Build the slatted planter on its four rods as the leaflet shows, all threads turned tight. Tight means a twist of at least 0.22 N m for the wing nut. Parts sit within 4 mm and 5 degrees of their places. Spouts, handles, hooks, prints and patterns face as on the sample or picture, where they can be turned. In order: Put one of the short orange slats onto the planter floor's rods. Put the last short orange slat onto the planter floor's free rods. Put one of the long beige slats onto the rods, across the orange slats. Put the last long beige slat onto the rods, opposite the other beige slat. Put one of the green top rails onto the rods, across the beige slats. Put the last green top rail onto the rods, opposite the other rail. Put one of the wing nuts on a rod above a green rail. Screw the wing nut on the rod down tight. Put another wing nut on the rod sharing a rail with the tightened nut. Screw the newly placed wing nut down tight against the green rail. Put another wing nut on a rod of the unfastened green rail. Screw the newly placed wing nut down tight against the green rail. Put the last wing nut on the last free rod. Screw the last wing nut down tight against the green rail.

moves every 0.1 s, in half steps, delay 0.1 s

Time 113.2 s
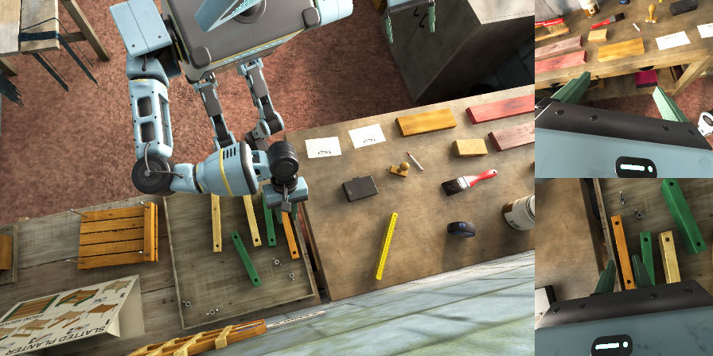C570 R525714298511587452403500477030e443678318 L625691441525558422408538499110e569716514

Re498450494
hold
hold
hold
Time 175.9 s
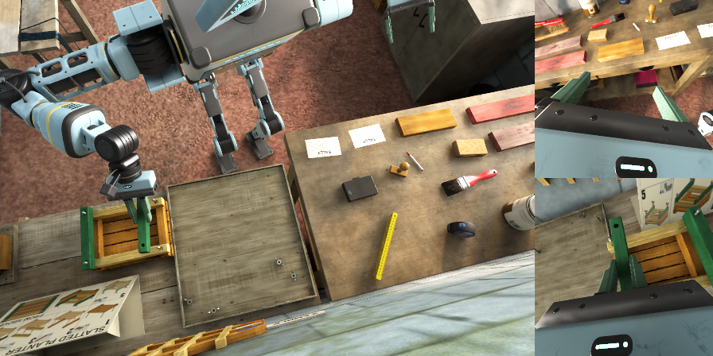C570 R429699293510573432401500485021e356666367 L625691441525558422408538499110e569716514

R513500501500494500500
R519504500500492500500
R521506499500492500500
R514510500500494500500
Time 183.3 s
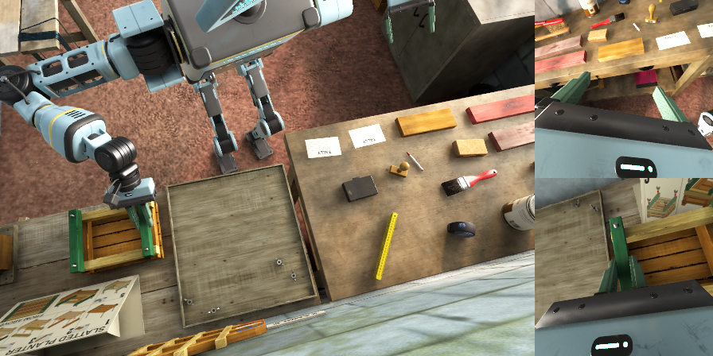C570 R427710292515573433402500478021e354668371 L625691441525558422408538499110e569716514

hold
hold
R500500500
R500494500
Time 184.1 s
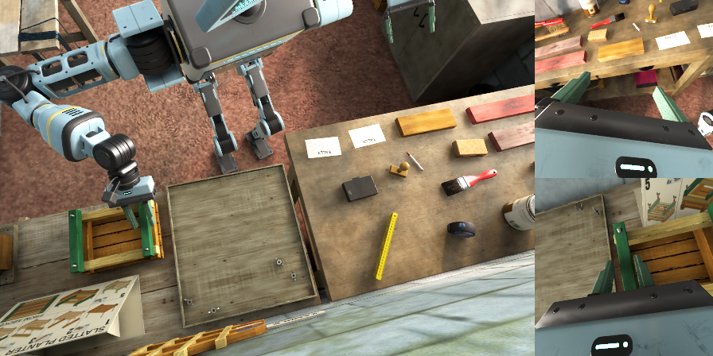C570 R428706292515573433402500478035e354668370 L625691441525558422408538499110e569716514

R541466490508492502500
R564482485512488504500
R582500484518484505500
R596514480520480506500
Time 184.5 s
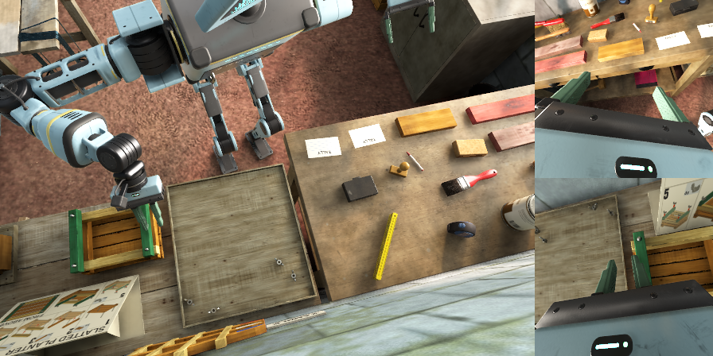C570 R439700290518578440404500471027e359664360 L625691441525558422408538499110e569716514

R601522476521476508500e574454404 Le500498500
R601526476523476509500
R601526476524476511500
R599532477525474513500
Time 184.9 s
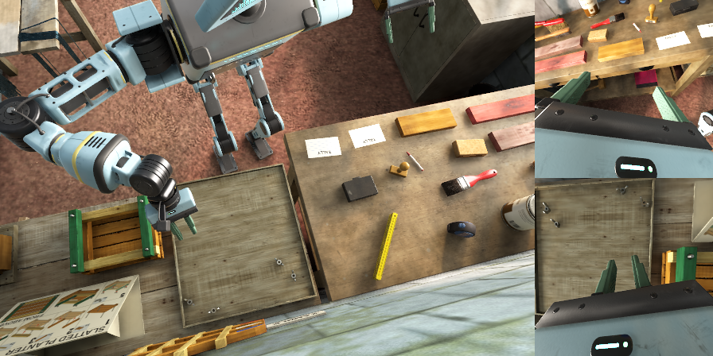C570 R461705285521588458411500455027e375654340 L625691441525558422408538499110e569716514

R600530475523474514500
R600530475521476515500
R598530476520476513500
R595532475519476514500e629498457
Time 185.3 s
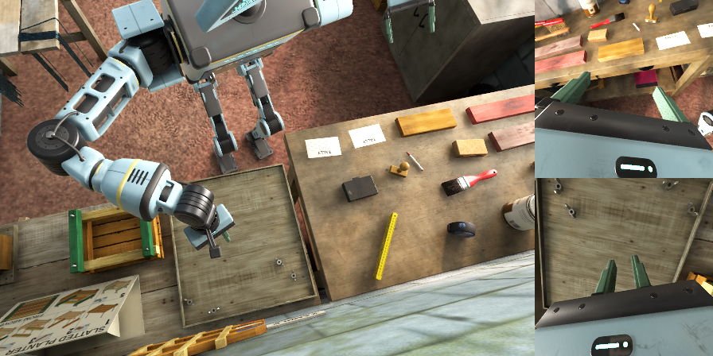C570 R483712280517596478421500439027e399651324 L625691441525558422408538499110e569716514

R594532473518478517500e637504466
R593528475515482516500
R592528477514482515500
R580526480512486511500
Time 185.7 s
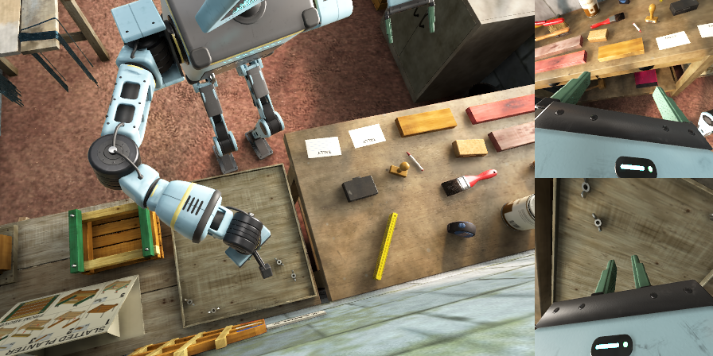C570 R503718275507600493432500427027e429652316 L625691441525558422408538499110e569716514

R568524483508490509500
R546516487504492507500
R528508492503496505500
R511504495
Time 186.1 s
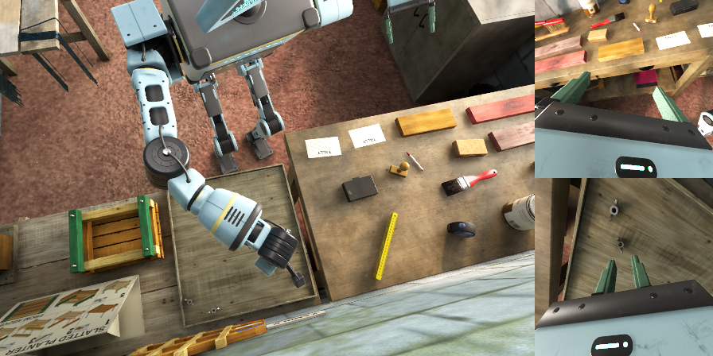C570 R516723273500600500438500422027e453659318 L625691441525558422408538499110e569716514

hold
R499500498
hold
hold
R504506495500498500500
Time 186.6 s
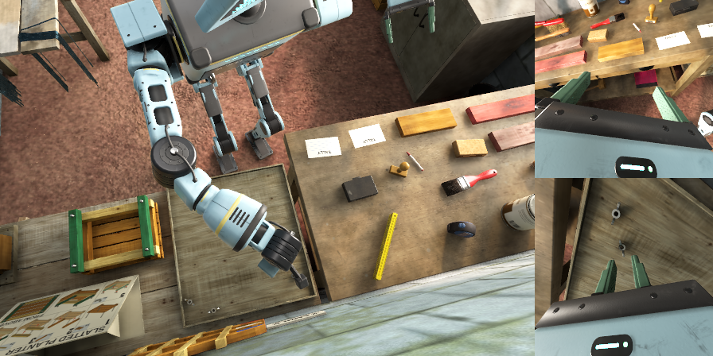C570 R517723272500600500437500422027e457660319 L625691441525558422408538499110e569716514

R507514493500496500500
R511524491500494500500
R511532491500494500500
R509534492500494500500
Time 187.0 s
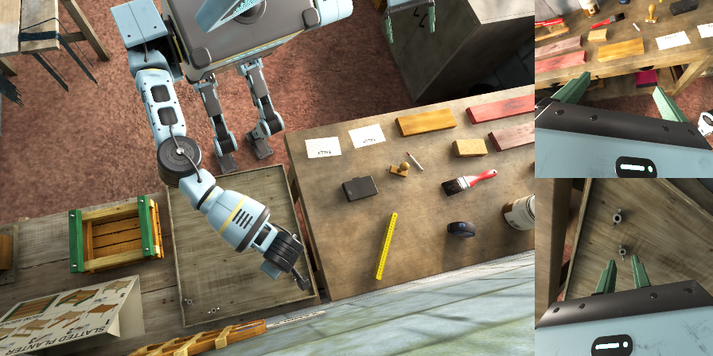C570 R519726271500600500440500420027e460662320 L625691441525558422408538499110e569716514

R506532494
R502524496
R502516499
R500508500
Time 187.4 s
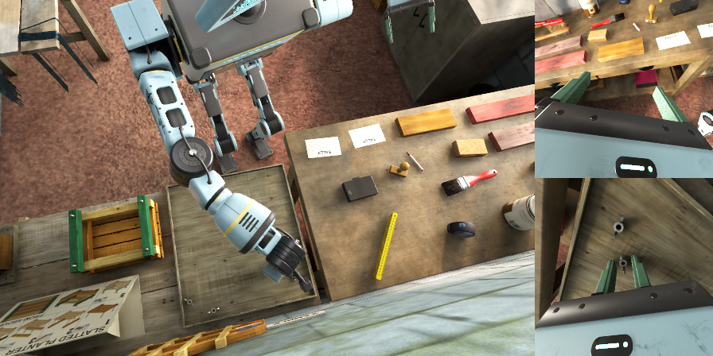C570 R520733270500600501442500419027e465667322 L625691441525558422408538499110e569716514

R500506500
hold
hold
R500504500500500500473
hold
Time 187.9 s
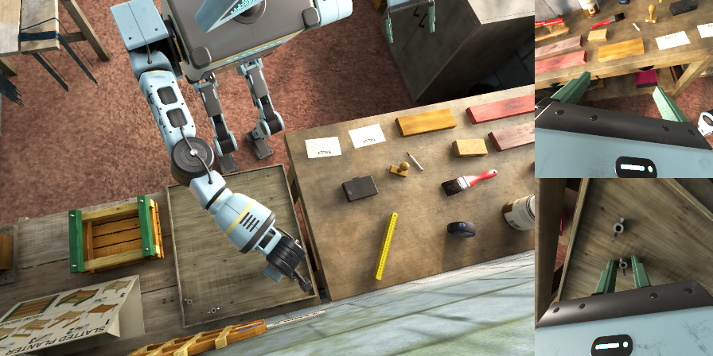C570 R520733270500600500442500419027e465667322 L625691441525558422408538499110e569716514

hold
hold
hold
hold
R501494502
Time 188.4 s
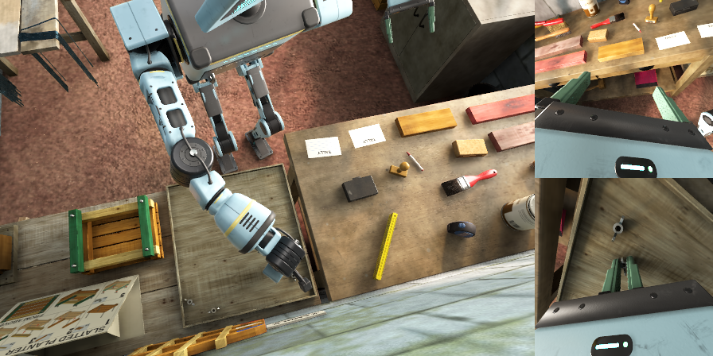C570 R520733270500600500442500419012e465667322 L625691441525558422408538499110e569716514

R498482501500498500500
R487462499500494500500
R473448498500490500500
R454438498500482500500
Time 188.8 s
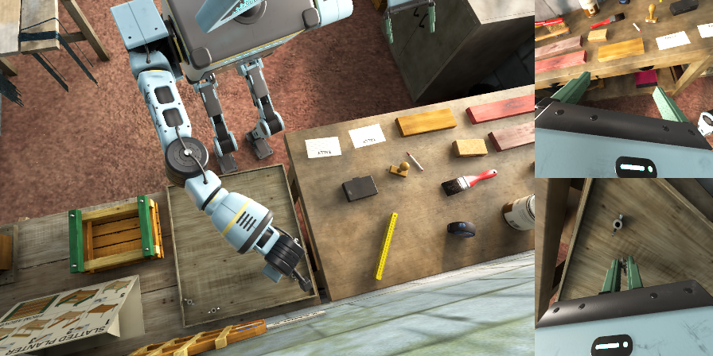C570 R518728270500600500444500417012e462664321 L625691441525558422408538499110e569716514

R435436498502474499500
R420444496502466499500
R411454497502462499500
R405462496500462500500
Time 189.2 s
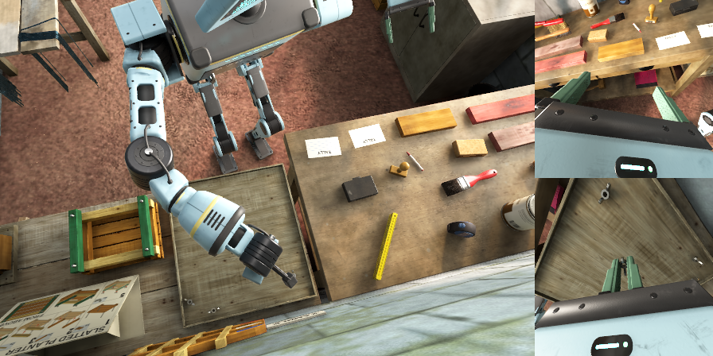C570 R504715269500600500463500407012e446656317 L625691441525558422408538499110e569716514

R405466496500462500500e407474502
R405470496502462499500
R404472497502462499500
R401476496500462500500
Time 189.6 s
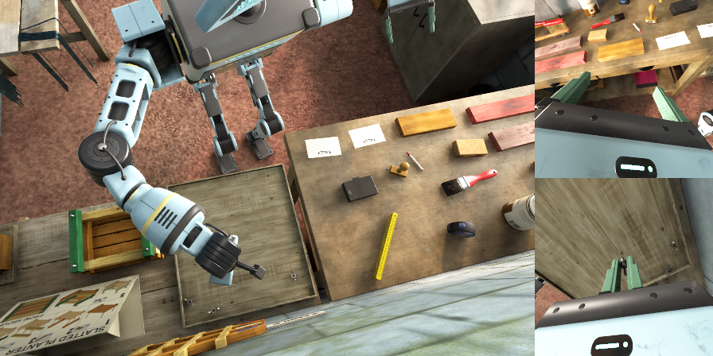C570 R483708268501600500491500400012e425651317 L625691441525558422408538499110e569716514

R400474495500462500500
R398476496501462502500
R396478497501462502500
R396482497500462500500
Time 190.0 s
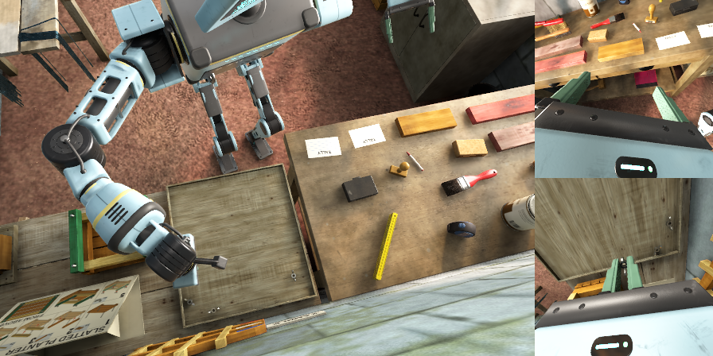C570 R461703267501600500520500402012e408650321 L625691441525558422408538499110e569716514

R398484496500462500500e439498527
R398484496501462502500e444494531
R401486496499462503500
R405492499498462501500
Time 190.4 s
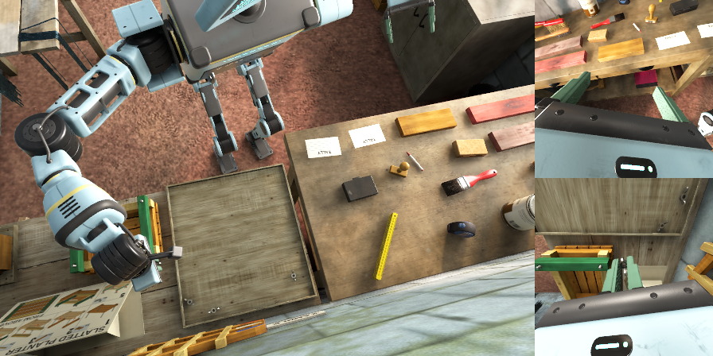C570 R438699265500600500547500412012e393649327 L625691441525558422408538499110e569716514

R411492497500460500500
R416496499500460500500
R423498499499462503500
R428500498499462503500
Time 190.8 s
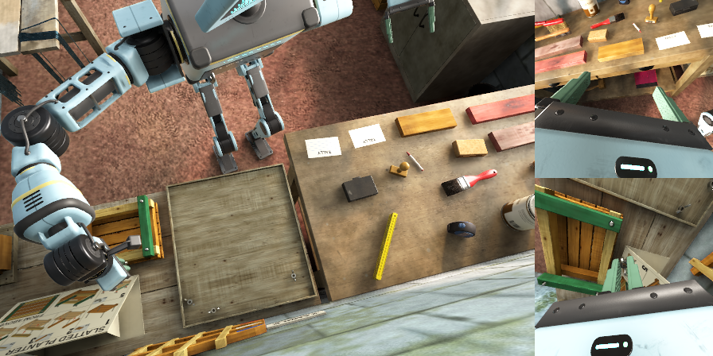C570 R419698265500600500571500429012e384651332 L625691441525558422408538499110e569716514

R435502498500462500500
R438504499500460500500
R440504498500460500500
R445504499500462500500
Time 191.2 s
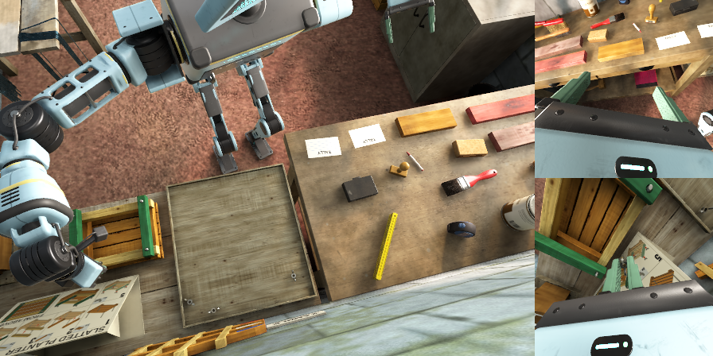C570 R405698264500600499588500453012e378653336 L625691441525558422408538499110e569716514

R447506498500462500500
R448508500500462500500
R450510499500464500500
R457510499501468502500
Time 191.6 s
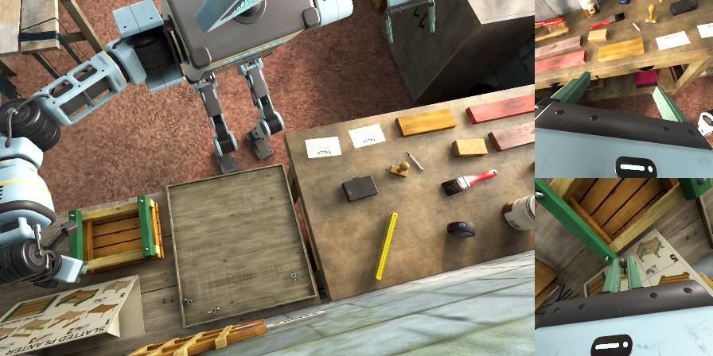C570 R393700264500600499598500479012e375655339 L625691441525558422408538499110e569716514

R464508499501472502500
R476506499500482500500
R486504500500490500500
R493502500500494500500
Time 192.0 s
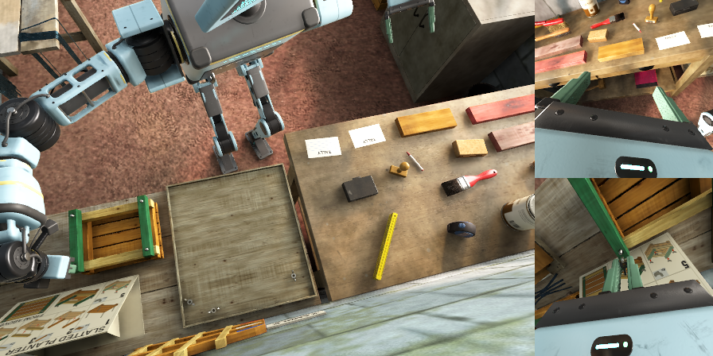C570 R386701264500600500600500497012e374656340 L625691441525558422408538499110e569716514

hold
hold
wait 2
R502504506
R502508511
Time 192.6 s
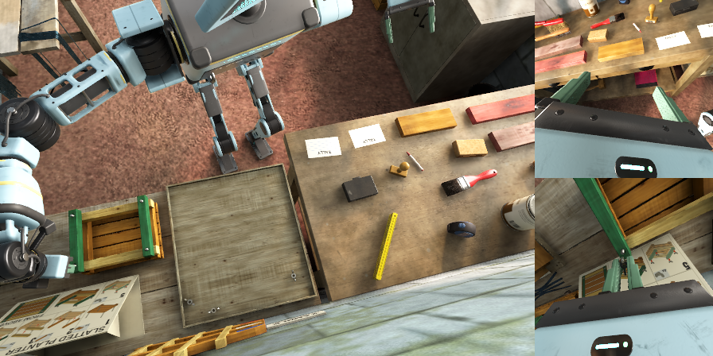C570 R386702264500600500600500499012e374656340 L625691441525558422408538499110e569716514

R500510514
R500512514501498497500
R499514510
R499514503
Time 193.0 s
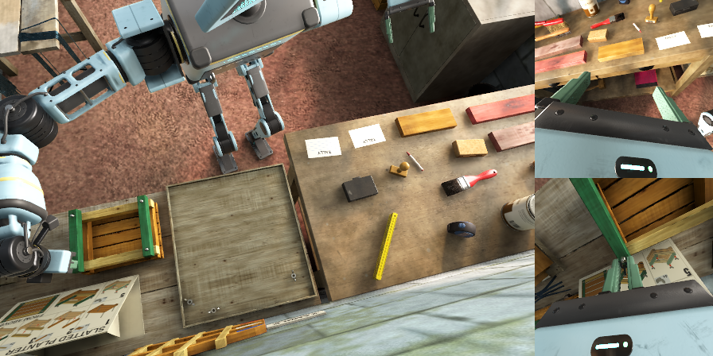C570 R386704267501600500600499499012e372657342 L625691441525558422408538499110e569716514

R500512500
R500510500
R500506500
R500506500
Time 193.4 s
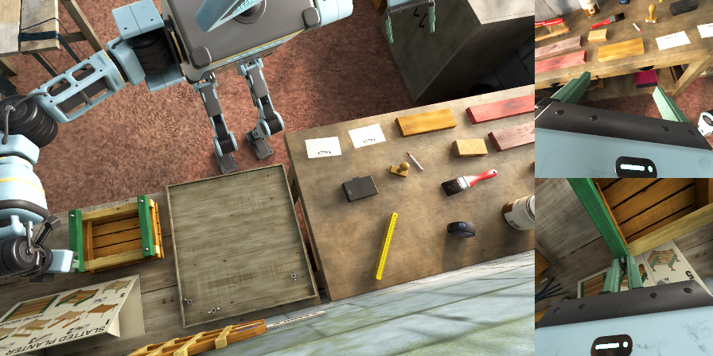C570 R386706267501600500600499499012e371658343 L625691441525558422408538499110e569716514

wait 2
R500506500500546500500e501494502
R500506500501592502500
R498506501503610501500
R498506501502612499500
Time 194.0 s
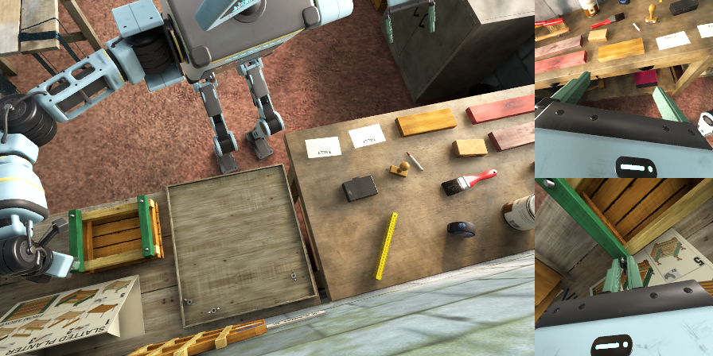C570 R386706267501600499594499467012e371657343 L625691441525558422408538499110e569716514

R498506501500614500500
R498506501501614502500
R498506501503612501500e500496500 Le501500502
R498506501502612499500
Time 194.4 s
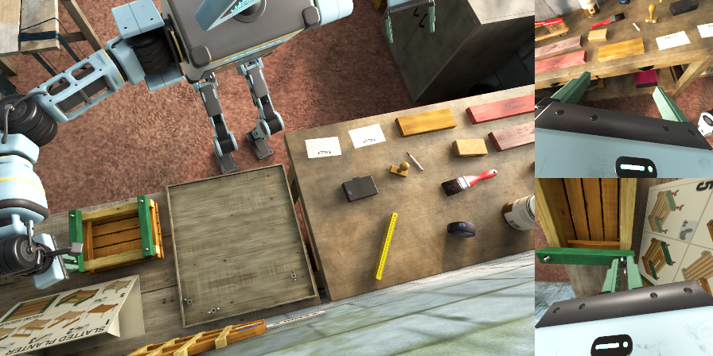C570 R386706267501600499539499408012e371658343 L625691441525558422408538499110e569716514

R498506501502612499500
R498506501503612501500
R498506501503614501500
R498506501501614502500
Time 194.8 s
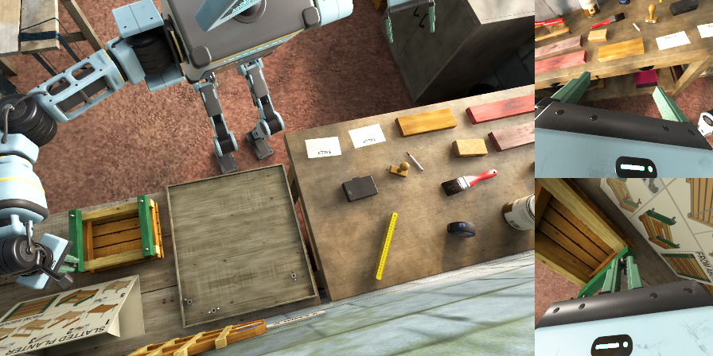C570 R386706267501600500458500409012e371657343 L625691441525558422408538499110e569716514

R498506501501614502500e498496501 Le502500499
R498506501503612501500
R497506499502612499500
R497506499501612502500
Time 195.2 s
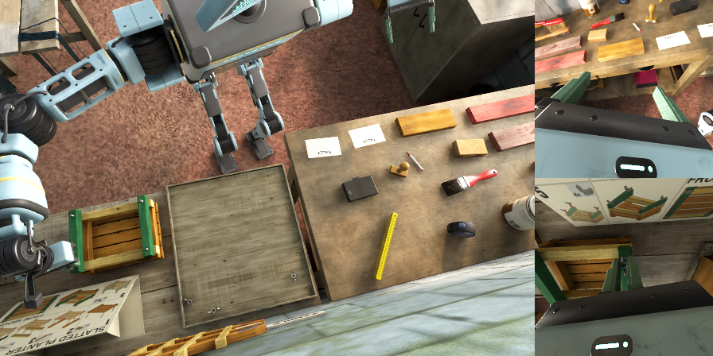C570 R386706267501600500405501470012e371657343 L625691441525558422408538499110e569716514

R497506502501614502500
R498506501503612501500
R498506501502612499500e501496502
R498506501503612501500
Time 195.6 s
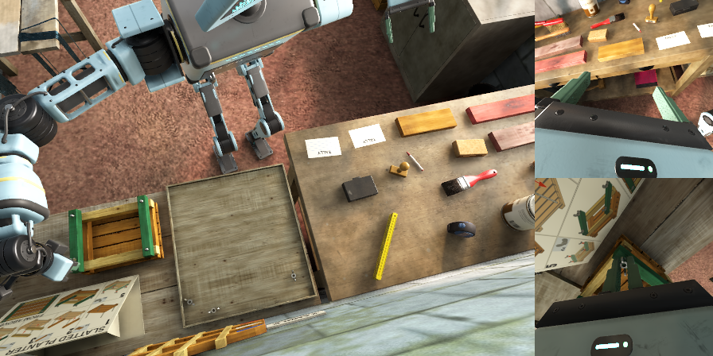C570 R386706267501600500414501551012e371657343 L625691441525558422408538499110e569716514

R498506501501614502500
R498506501501614502500
R498506501502614499500
R498506501502612499500
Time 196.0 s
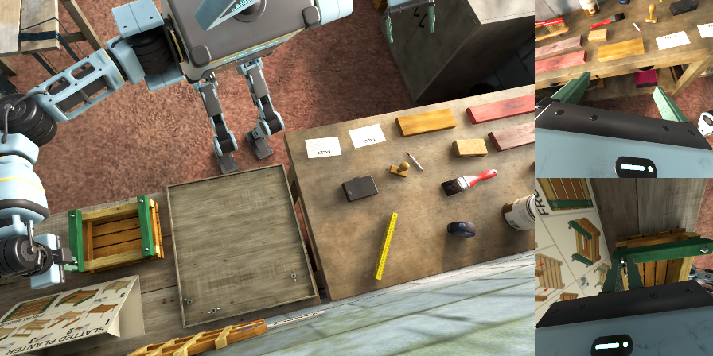C570 R386706267500600499480501598012e371657343 L625691441525558422408538499110e568716514

R498506501503612501500e500496500 Le501500502
R498506501503612501500
R498506501503612501500
R498506501503606501500
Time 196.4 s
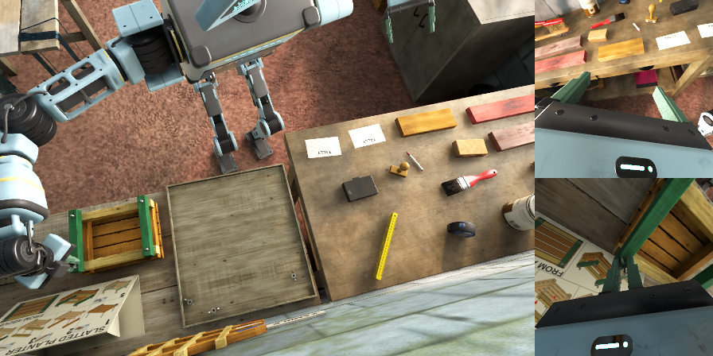C570 R386706267501600500559500581012e371657343 L625691441525558422408538499110e569716514

R498506501500568500500
R497506499500526500500
hold
hold
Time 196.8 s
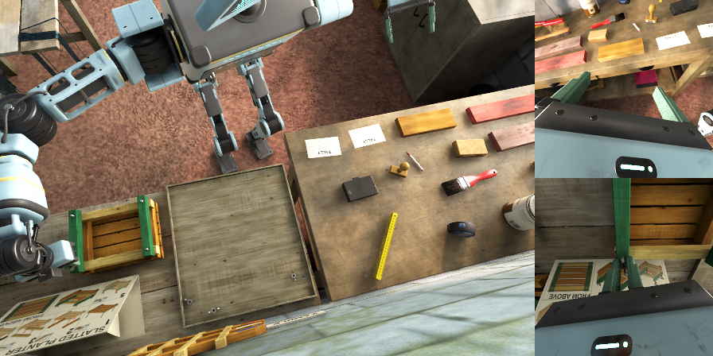C570 R386706267501600499591499543012e371657343 L625691441525558422408538499110e569716514

R498498501
R498492501501492502500
R500490500500454500500
R500494500500412500500
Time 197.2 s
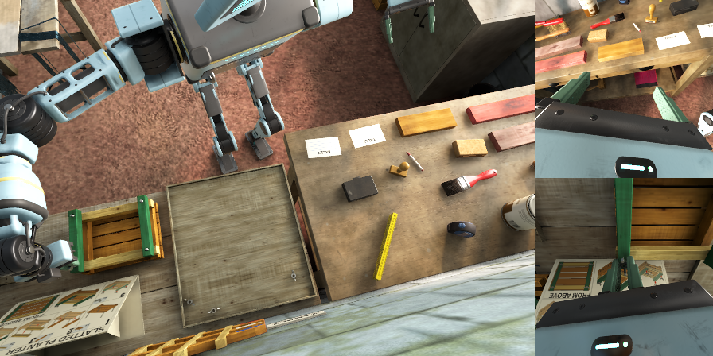C570 R386705267501600500588499548012e371657343 L625691441525558422408538499110e569716514

R500500500500394500500e500494500 Le501500502
R500502500500390500500
R500498500497390499500
R500500500497388499500
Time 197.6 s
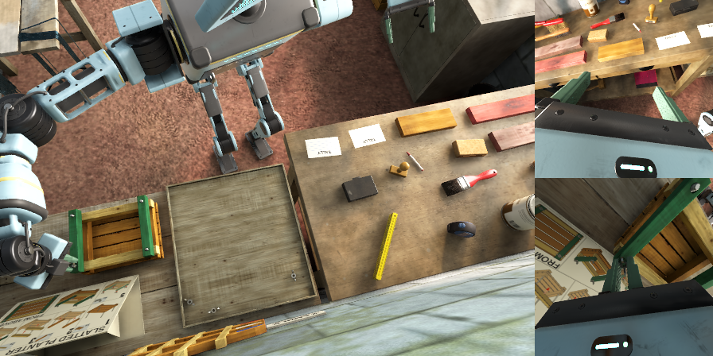C570 R386705267500600500528500596012e371656343 L625691441525558422408538499110e569716514

R499500498500388500500
R499500498500390500500
R500500500500388500500e501496502
R501500502498390501500
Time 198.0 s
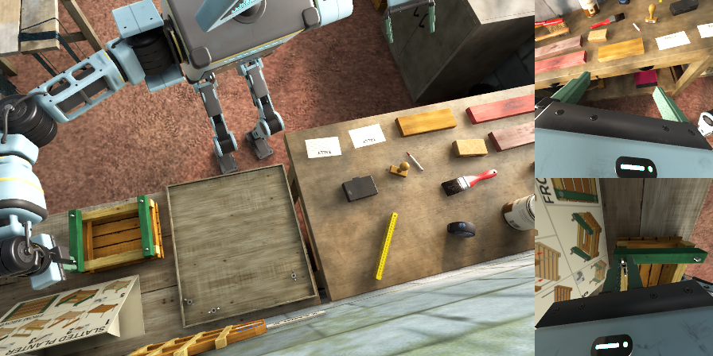C570 R385705267500600500447500585012e371657343 L625691441525558422408538499110e569716514

R502500499497388499500
R500502500500390500500
R500500500500390500500
R500500500500388500500
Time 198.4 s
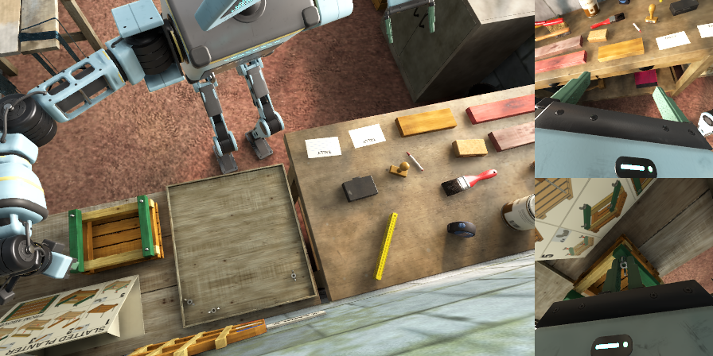C570 R386705267500600500402500519012e371657343 L625691441525558422408538499110e568716514

R500498500499388498500e500494500 Le501500502
R500498500499388498500
R500498500500388500500
R500502500500388500500
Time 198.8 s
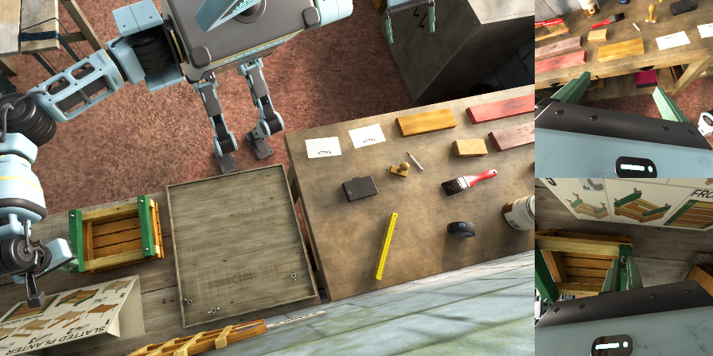C570 R386704267501600500421500439012e371656343 L625691441525558422408538499110e569716515

R500502500500390500500
R498500501500388500500
R500498500499388498500
R500500500499388498500e501496502
